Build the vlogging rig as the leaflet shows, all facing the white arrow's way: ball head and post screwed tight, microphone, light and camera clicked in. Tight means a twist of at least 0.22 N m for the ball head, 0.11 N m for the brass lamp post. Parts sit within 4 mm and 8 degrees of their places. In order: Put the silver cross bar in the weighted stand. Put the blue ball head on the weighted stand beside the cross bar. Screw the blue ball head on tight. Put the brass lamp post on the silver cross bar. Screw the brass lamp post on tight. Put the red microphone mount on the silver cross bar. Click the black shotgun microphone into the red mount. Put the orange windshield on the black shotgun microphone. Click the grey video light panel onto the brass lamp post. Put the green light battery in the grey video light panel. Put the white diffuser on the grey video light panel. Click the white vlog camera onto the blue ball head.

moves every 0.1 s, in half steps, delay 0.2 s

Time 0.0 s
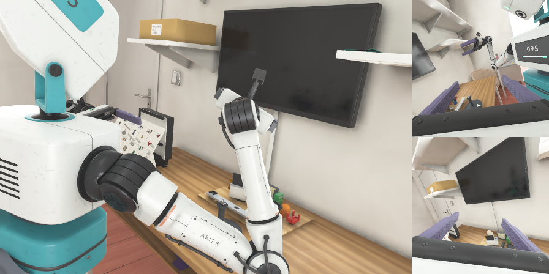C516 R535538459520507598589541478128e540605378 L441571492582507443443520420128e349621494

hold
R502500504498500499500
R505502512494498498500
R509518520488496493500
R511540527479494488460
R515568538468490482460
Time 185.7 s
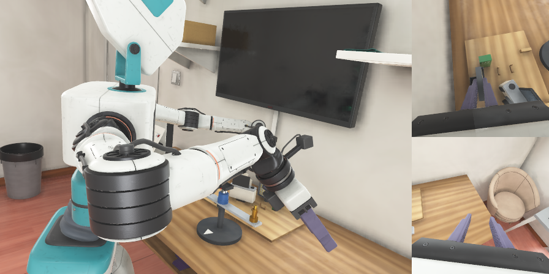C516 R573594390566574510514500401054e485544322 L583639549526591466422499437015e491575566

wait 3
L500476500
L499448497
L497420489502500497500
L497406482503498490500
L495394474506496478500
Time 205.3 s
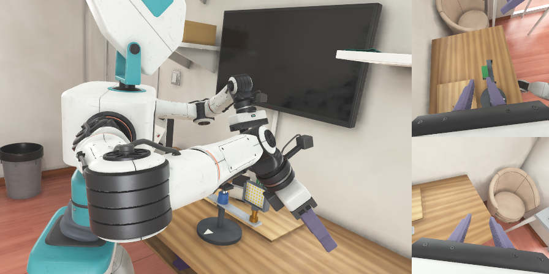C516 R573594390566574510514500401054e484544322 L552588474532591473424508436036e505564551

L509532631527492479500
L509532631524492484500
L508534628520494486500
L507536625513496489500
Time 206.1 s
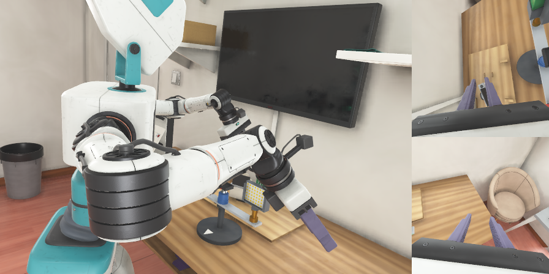C516 R573594390566574510514500401054e484544322 L555602529553585501435541436026e474567581

L501542617482504515500
L500544614478506517500
L502548610473506521500
L502546599473506521500
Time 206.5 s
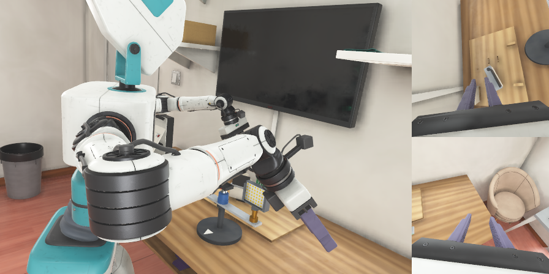C516 R573594390566574510514500401054e484544322 L556612555545589490430528434026e458566587

L502544583477506519500
L503540562484504516500
L505536538492502509500
L506534517498502503500
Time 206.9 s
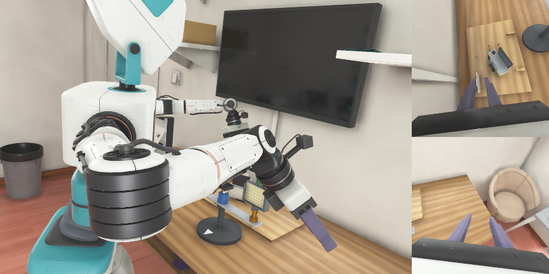C516 R573594390566574510514500401054e484544322 L556621575530591471425504434026e461568586

L508534502
L508526498
L504512498
hold
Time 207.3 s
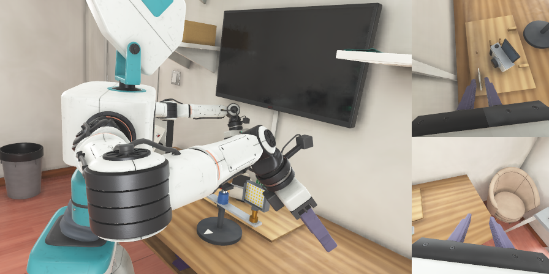C516 R573594390566574510514500401054e485544322 L558629578527591468424500435026e466571584

hold
hold
hold
L508512495
L515524490
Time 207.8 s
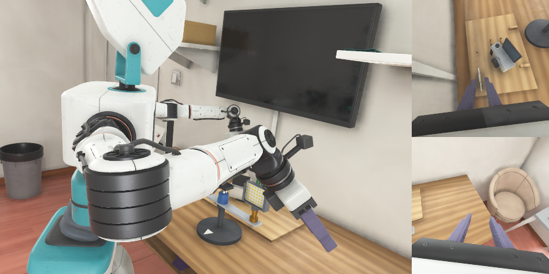C516 R573594390566574510514500401054e485544322 L558629577527591468424500435026e466571583

L514530488
L510526492
L506516494
hold
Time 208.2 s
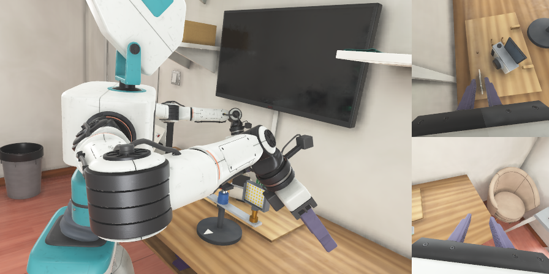C516 R573595390566574510514500401054e485544322 L560634576527591468424500435026e469573582

hold
L497500501500500500474
hold
L500500500
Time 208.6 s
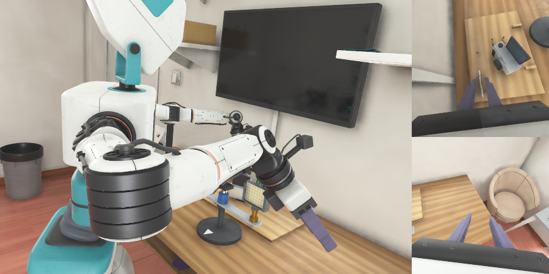C516 R573594390566574510514500401054e485544322 L561636575527591468424500435026e469574582

hold
hold
hold
hold
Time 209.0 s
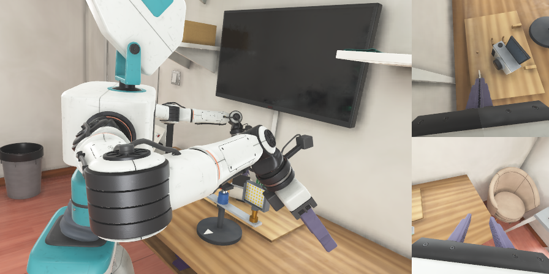C516 R573594390566574510514500401054e485544322 L561636575527591468424500435002e469574582

hold
L501476498
L500450496
L499432486503498495500
L501424470505496487500
L503416455511494474500
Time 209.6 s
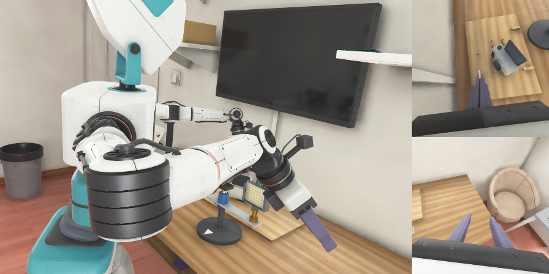C516 R573594390566574510514500401054e485544322 L561631575527591468424500435002e469572582

L505412445517492464500
L504412430520490454500
L505412417522490448500
L502416406522492448500
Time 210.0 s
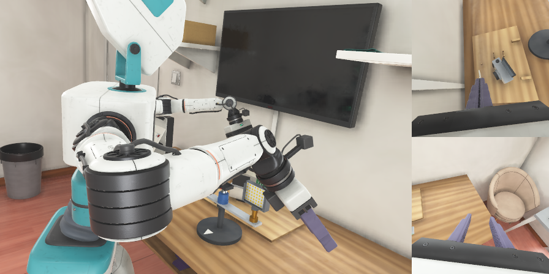C516 R573594390566574510514500401054e485544322 L562613566545587479429520432002e458567587

L499422400520492451500
L497428394516492456500
L497432391513494461500
L495438390510496471500e588530473
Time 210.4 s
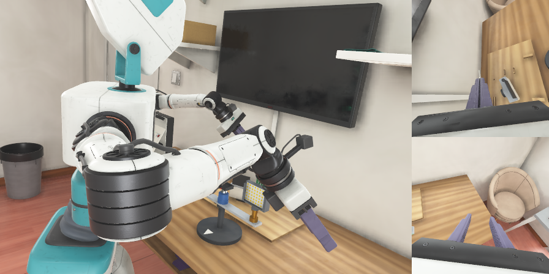C516 R573594390566574510514500401054e485544322 L562595547576565497449555434002e449564589

L493444389506496482500e615526459
L491454386502498497500
L488462382498502508500
L486470378492506521500
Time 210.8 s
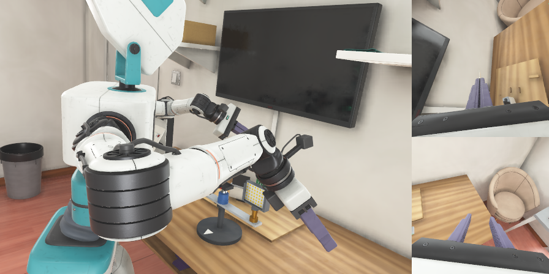C516 R573594390566574509514500401054e485544322 L561581523588547504465570437002e467570583

L483478376488508532500e613448411
L481484375482510543500e587416419
Re498496499 L477488377478514552500e562410430
Re497500498 L476492384474516556500e547436432
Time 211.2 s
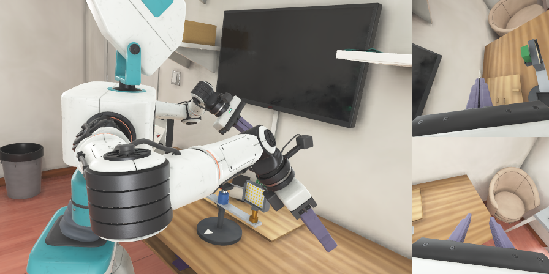C516 R573594390566574509514500401054e485544322 L558574496581559499454561435002e495566565

L475494392473514558500
L478496408475512550500
L481500426478512541500
L488506446485508526500
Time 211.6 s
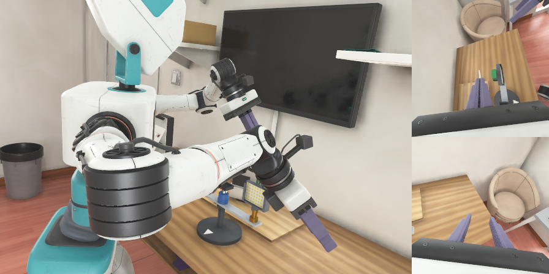C516 R573594390566574510514500401054e484543322 L552572471549585480430525433002e507552549

L493514461491504516500
L497522477
L499528490
L500520500
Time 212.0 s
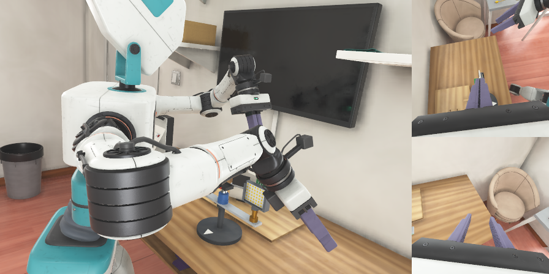C516 R573594390566574509514500401054e484543322 L549573458528591468423501436002e511553540

hold
hold
L500500500
hold
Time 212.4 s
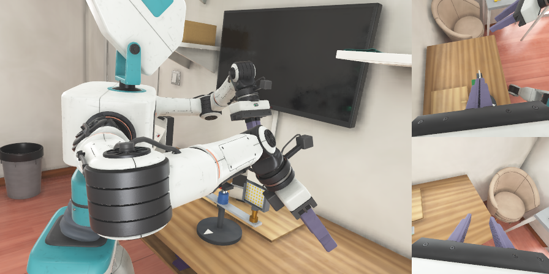C516 R573594390566574510514500401054e484543322 L549577457527591467423500436002e511555540

hold
L500502500
L498506499500502500500
L498508499
L498510499501502498500
L498510499
L498510499
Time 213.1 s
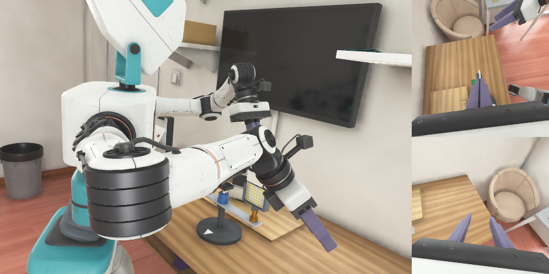C516 R573594390566574510514500401054e484543322 L549579457527591467422500437002e511556541

L500512500
L500512500
L500510500
L500510500
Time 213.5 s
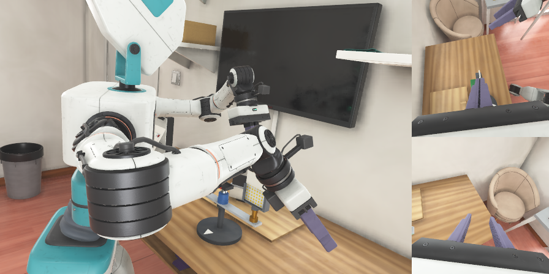C516 R573594390566574510514500401054e484543322 L549581457527590467422501437002e511557541

L500512500
L500512500
L500510500
L500510500
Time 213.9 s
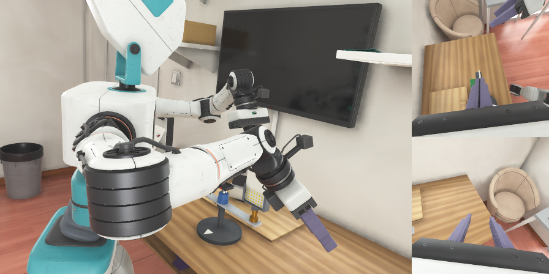C516 R573594390566574510514500401054e484543322 L549584457528591468422501437002e510559541

L500510500
L500512500
L500512500
L498510499
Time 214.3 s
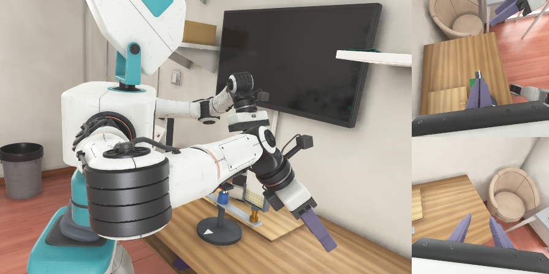C516 R573594390566574510514500401054e484543322 L549586457528590468422501437002e510560542

L499510497
L501512498
L500512500
L500510500
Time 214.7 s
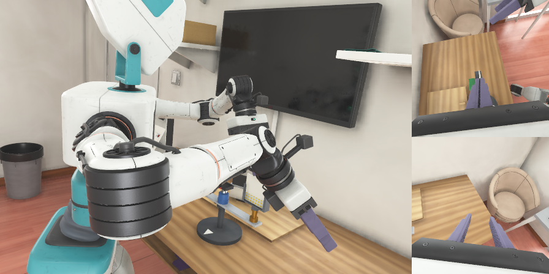C516 R573594390566574510514500401054e484543322 L549588457528591468422501437002e510561542

L498510499
L499510497
L499512497
L499512497
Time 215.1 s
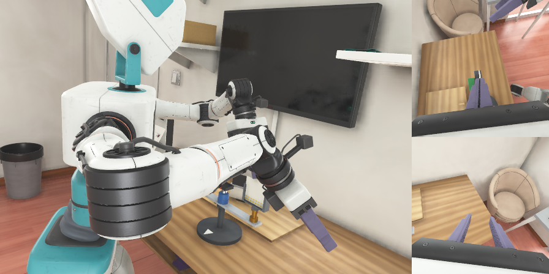C516 R573594390566574510514500401054e484543322 L549591457528590468422501437002e510563543

L498510499
L498510499
L499512497
L501512498
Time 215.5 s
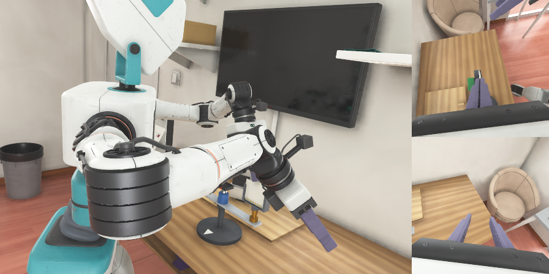C516 R573594390566574510514500401054e484543322 L549593457528590468422501437002e509564543

L499510497
hold
L500500500
hold
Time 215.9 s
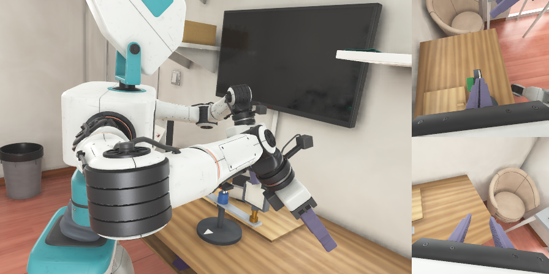C516 R573594390566574510514500401054e484543322 L549595457528591468422501437002e509565543

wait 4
L499500497500502500510
hold
hold
hold
